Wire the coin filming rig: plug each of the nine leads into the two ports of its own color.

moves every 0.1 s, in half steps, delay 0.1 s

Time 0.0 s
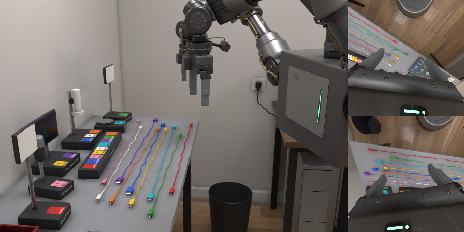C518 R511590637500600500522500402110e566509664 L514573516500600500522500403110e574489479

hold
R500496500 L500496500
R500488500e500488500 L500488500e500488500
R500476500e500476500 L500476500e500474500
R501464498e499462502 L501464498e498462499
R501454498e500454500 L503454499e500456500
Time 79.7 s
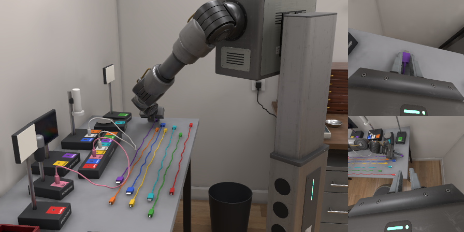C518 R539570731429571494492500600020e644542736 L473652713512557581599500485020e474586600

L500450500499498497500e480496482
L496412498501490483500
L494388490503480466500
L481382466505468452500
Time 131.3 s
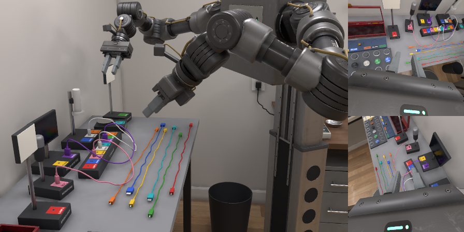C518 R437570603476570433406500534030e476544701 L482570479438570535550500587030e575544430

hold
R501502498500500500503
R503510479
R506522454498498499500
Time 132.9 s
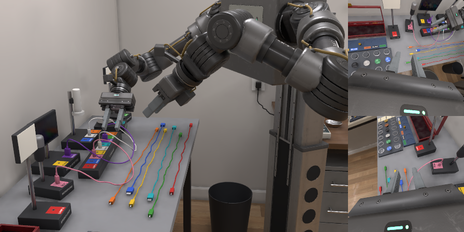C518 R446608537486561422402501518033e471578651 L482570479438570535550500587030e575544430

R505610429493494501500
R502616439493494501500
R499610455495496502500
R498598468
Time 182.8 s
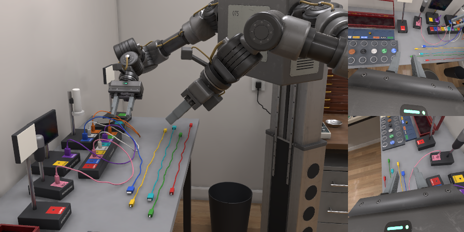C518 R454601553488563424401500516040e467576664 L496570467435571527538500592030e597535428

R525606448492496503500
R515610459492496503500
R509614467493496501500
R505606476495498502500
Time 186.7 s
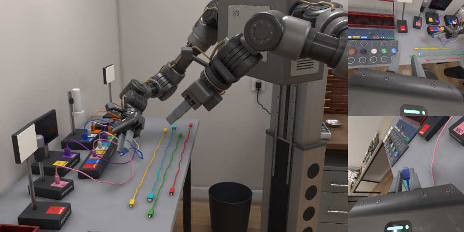C518 R453617540489546412433562541020e484595659 L496571467434571527538500592030e597535428

R459450545488536428500
R458456546491534427500
R455460547493536426500
R454468551498536426500
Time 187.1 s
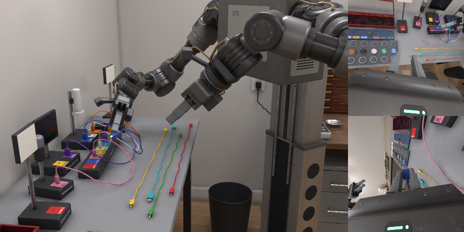C518 R446609548490544411475586545020e482592663 L496571467434571527538500592030e597535428

R453476553502538426500
R450484558507540426500
R450494558510540427500
R448502562512542428500
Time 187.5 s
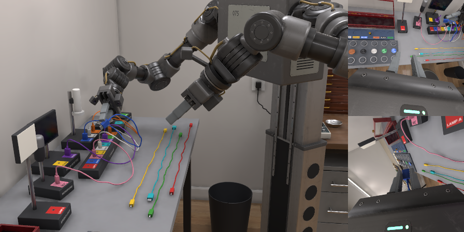C518 R435603560490551414538581544020e476585667 L496571467434571527538500592030e597535428

R448512564516546430500
R450522563519548432500
R452538559523552433500e464452505
R456556554526554437500e463450502
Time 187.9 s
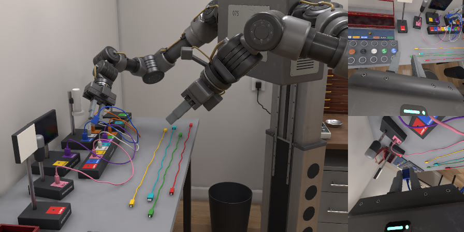C518 R425606572492564423583547531020e469577667 L496570467434571527538500592030e597535428

R470580539528556442500e470462493
R486600520528554447500e481488471
R498606504521544461500
R503598495514528476500
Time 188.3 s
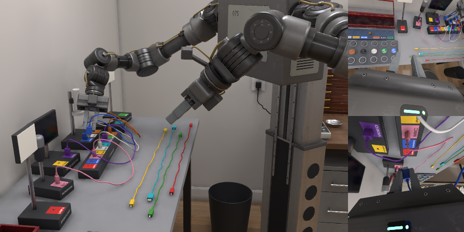C518 R420623579495579439600507501020e465573663 L496570467434571527538500592030e597535428

R505578494508514488500
R504554495
R503526499
hold
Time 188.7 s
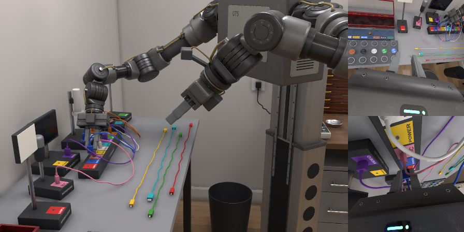C518 R420636578496582443600499492020e466577659 L496571467435571527538500592030e597535428

R500500500
hold
hold
R499500497
R501502494
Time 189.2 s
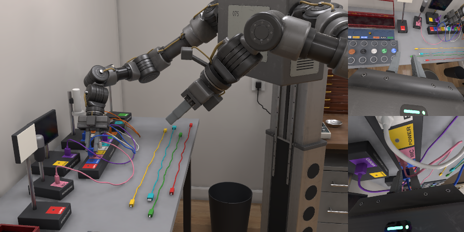C518 R420638578496582443600500492020e467577659 L496571467434571527538500592030e597535428

R500504491499500502500
R501504489
R502504492
R502508496
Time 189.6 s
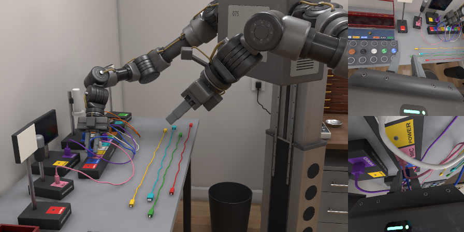C518 R420638576495582443600500492020e467578658 L496571467435571527538500592030e597535428

R500512500
R500512500
R500512500
R500512500
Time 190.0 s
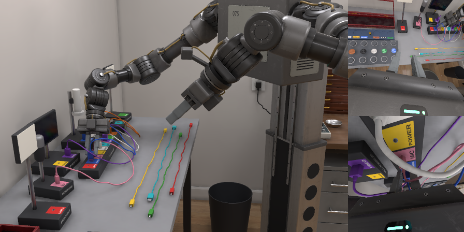C518 R420641576495582443600500492020e467579658 L496570467434571527538500592030e597535428

R501514498
R500516500
R498520499
R498522499
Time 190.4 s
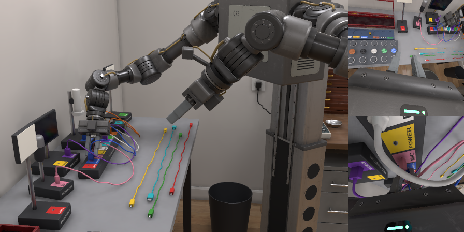C518 R421642576495582442600501492020e468579658 L496570467434570527538500592030e597535428

R498526499
R498530499
R498528499
R498532499503502499500
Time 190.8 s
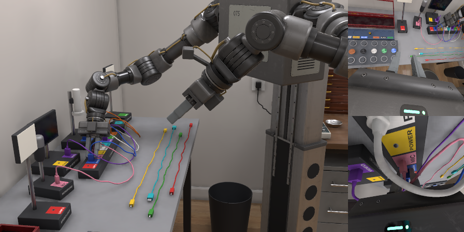C518 R421643576495581442600500492020e468580657 L496570467434570527538500592030e597535428

R498536499
R496504498501500498500
R496504498503500499500
hold
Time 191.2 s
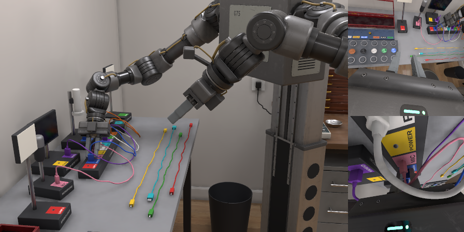C518 R421643576495581441600500492020e468580657 L496571467434570527538500592030e597535428

hold
hold
hold
R498502499
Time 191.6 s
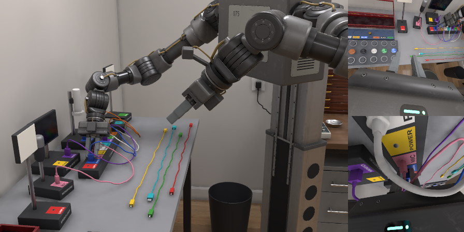C518 R421643576495581442600500492020e468580657 L496570467434570527538500592030e597535428

R498502499500500500500
hold
hold
R498502499500500500510
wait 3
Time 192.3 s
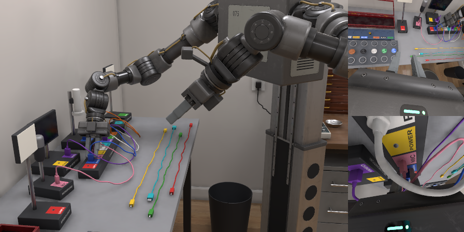C518 R420643576496581442600500492020e468580657 L496570467434571527538500592030e597535428

hold
hold
hold
hold
R499498502
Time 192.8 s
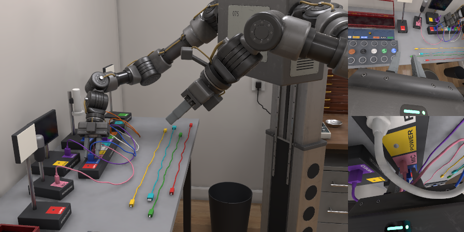C518 R420643576496581442600500492030e468580657 L496571467435571527538500592030e597535428

R500488509502500501500
R502476519
R505452536
R506428552
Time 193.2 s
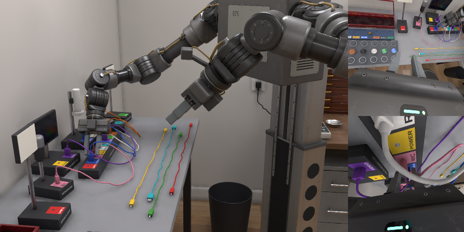C518 R421639579495582443600500492030e468578661 L496571467435571527538500592030e597535428

R506408558493500501500
R505404554484500501500
R506402547477500502500
R503400539475500501500
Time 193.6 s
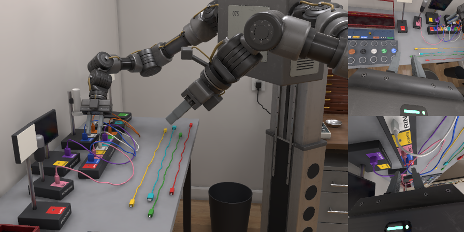C518 R422620590494576436600501491030e470572676 L496570467434571527538500592030e597535428

R502412528478498500500
R502430519485498499500
R502460510491500500500
R501484503496500500500
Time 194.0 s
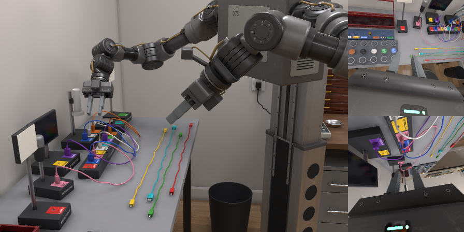C518 R422605595493569428600501492030e472568684 L496570467434571527538500592030e597535428

hold
hold
hold
R511498481498490510503
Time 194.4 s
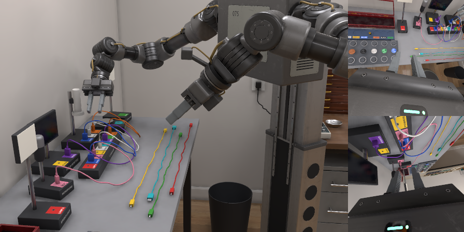C518 R422605595494568427600500492030e472568684 L496570467435571527538500592030e597535428

R525496457495480524500
R542494427492464545500
R553492408488452563500
R557492403487444574500
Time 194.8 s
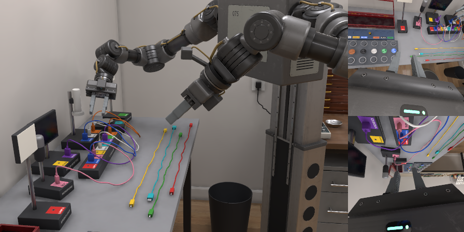C518 R428604584493564423597522509033e473571682 L496570467435571527538500592030e597535428

R555492409488446576500
R549494415489448579500
R547496420491450580500
R546498422494452582500
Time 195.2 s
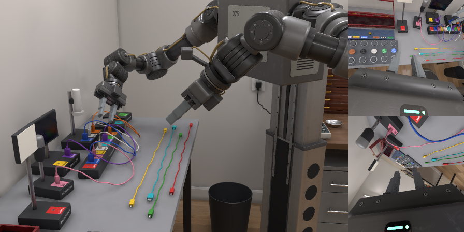C518 R440603564492552415557572539033e475580675 L496570467435571527538500592030e597535428

R545500424498454583500
R545504424500454584500
R544506426502454583500
R544510426507454583500
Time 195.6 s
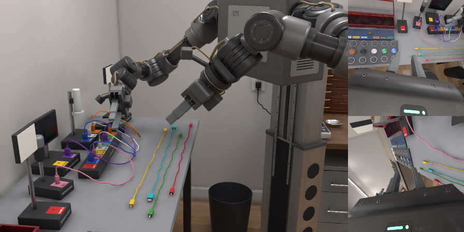C518 R448604549492547412495588547033e475584667 L496570467434571527538500592030e597535428

R543514428509456584500
R542524427511456583500
R538536430514456582500
R535554432517454581500
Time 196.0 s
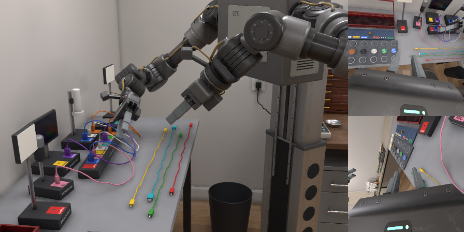C518 R456607536492548413442569544033e474587658 L496570467435571527538500592030e597535428

R530570437519452580500
R525588443518452577500
R518602449518452573500
R511606459514464555500
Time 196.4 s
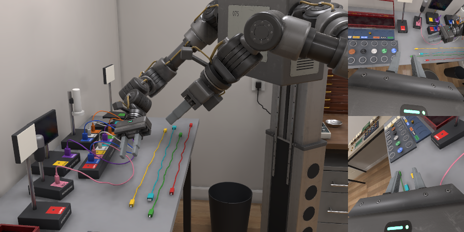C518 R462622523492555417405522524033e474589646 L496571467435571527538500592030e597535428

R506596469509478533500
R504574482504490515500
R501548489
R500524496
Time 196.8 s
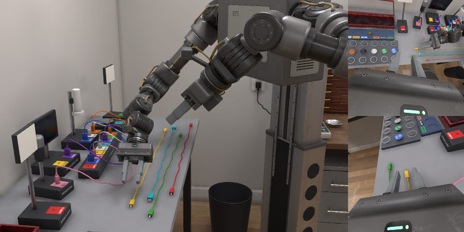C518 R463639518492557419400500510033e477593637 L496571467435571527538500592030e597535428

R500510500
hold
hold
hold
R502506492500500500488
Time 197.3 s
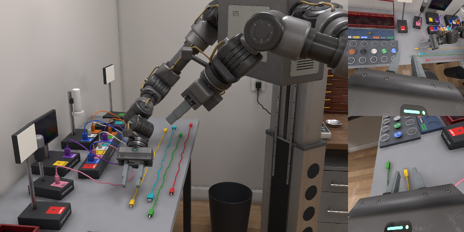C518 R463642517492557418401500510033e478594636 L496571467434571527538500592030e597535428

R502516486500498500500
R505526480500496500500
R504532478
R503534479500498500500
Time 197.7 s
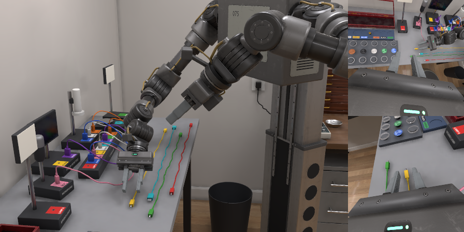C518 R463646514493557418400500508033e479594632 L496571467435571527538500592030e597535428

R502532487
R501524494
R501516498
hold
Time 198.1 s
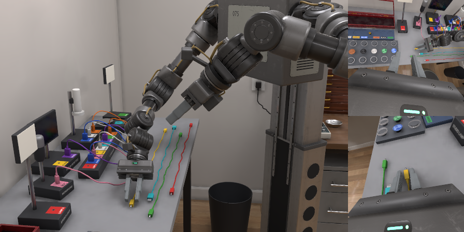C518 R463651512493557418400500508021e481595628 L496571467434571527538500592030e597535428

R500502500
hold
R500500500500500500479
hold
hold
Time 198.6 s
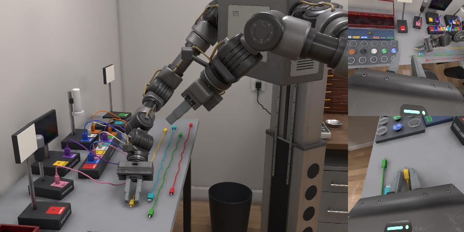C518 R463652512494557418400500508017e481596628 L496571467434571527538500592030e597535428

hold
hold
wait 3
R500478500
R499450502501502498500
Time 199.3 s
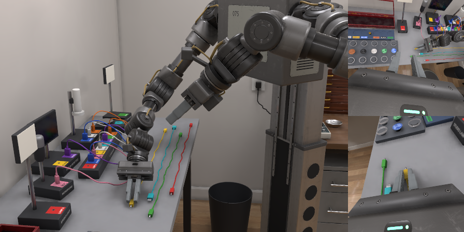C518 R463652512494557418400500508012e481595628 L496571467434571527538500592030e597535428

R496414503496514485500e490494522
R494394508492530470500
R486394524488542456500
R477404540484548450500
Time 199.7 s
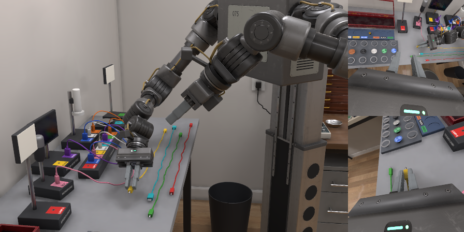C518 R463637512491556418402510517012e479595632 L496571467435571527538500592030e597535428

R470426554483550448500
R468436558481550447500
R467446560481550447500
R467454560479550446500
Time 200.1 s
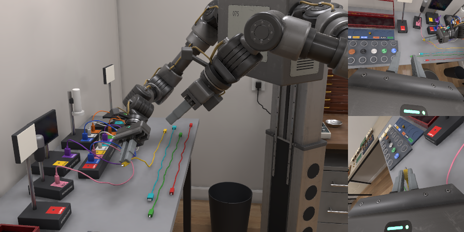C518 R458621522482552416423545544012e481596642 L496571467434571527538500592030e597535428

R469458561478550443500
R469462561478548443500
R468466562478548443500
R468470562479548441500
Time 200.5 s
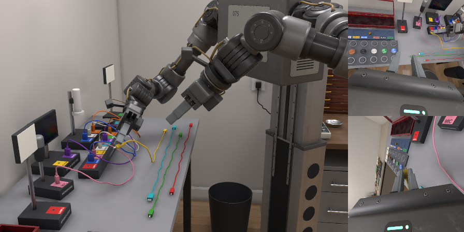C518 R450611536471548417470578556012e485598654 L496570467434571527538500592030e597535428

R468472562477550440500
R468476562479550441500
R467480564480550440500
R468484567480550440500
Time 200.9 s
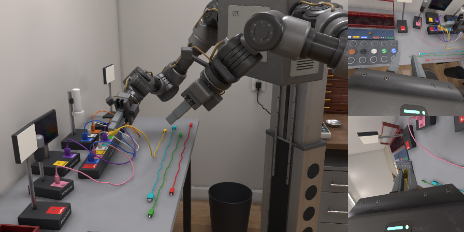C518 R444606548463549421522587544012e486596661 L496571467434571527538500592030e597535428

R467488569482552440500
R467492569482554440500
R465496570483556443500
R466500570483558443500
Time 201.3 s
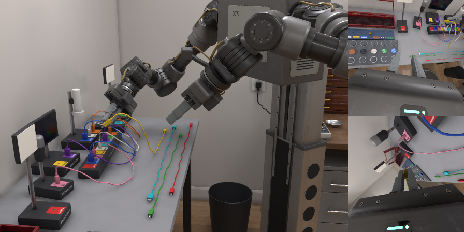C518 R438603560458555427562576522012e484593666 L496570467434571527538500592030e597535428

R466506572485558444500
R467510575486558447500
R465516578487562449500
R466524577489562453500e475458528
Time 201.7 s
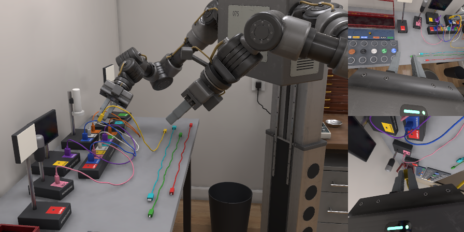C518 R431605577454565440588543479012e479586672 L496571467434571527538500592030e597535428

R466536577491566454500e473452534
R469552574489566457500e482458529
R477576558489568462500e499494511
R486594540490566466500e515526487
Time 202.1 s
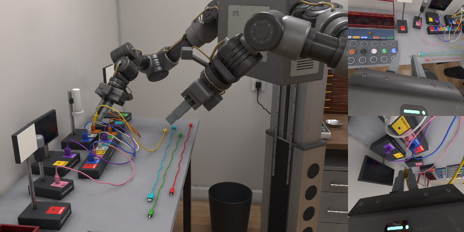C518 R425611590452575454581517443012e476579677 L496571467434571527538500592030e597535428

R494604522494552475500e529544481
R498598508496532485500
R501578503498516495500
R501552503
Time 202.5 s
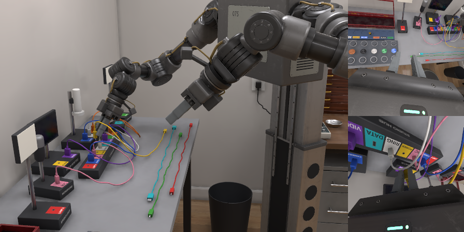C518 R423630595453582468557501418012e481586675 L496570467434571527538500592030e597535428

R501526503
hold
hold
hold
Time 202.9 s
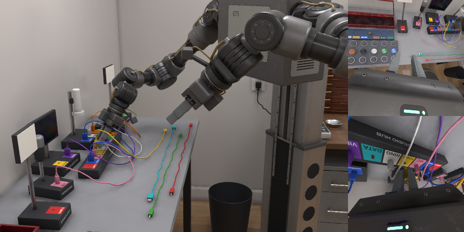C518 R423637596452582469555500416012e484589675 L496570467434570527538500592030e597535428

hold
hold
R500504500
R500508500
R502512501
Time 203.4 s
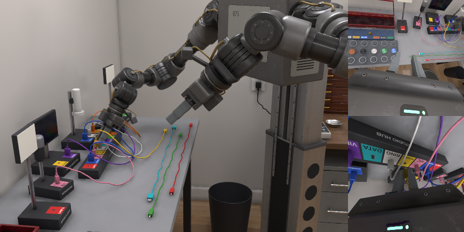C518 R423638596452582469555500416012e484589675 L496570467434571527538500592030e597535428

R502512501
R500512500
R500512500500498500500
R499514502
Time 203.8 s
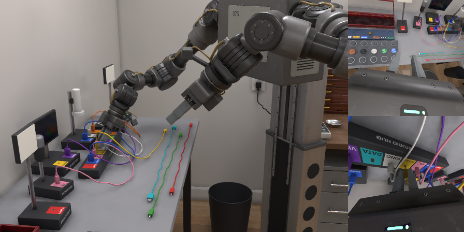C518 R423640596452582469555500417012e485590676 L496570467434571527538500592030e597535428

R499514502
R498514499
R498518499
R498522499501500498500
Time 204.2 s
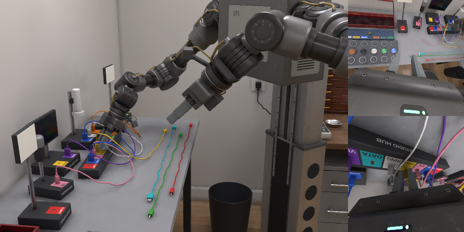C518 R423641596452582468555500417012e486590676 L496570467434570527538500592030e597535428

R497526501
R497528501
R497532501
R497536501
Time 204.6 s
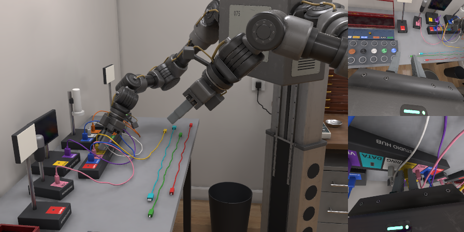C518 R423642596451581468555500417012e487590676 L497570467434570527538500592030e597535428

R498532499
R496504500501500498500
hold
hold
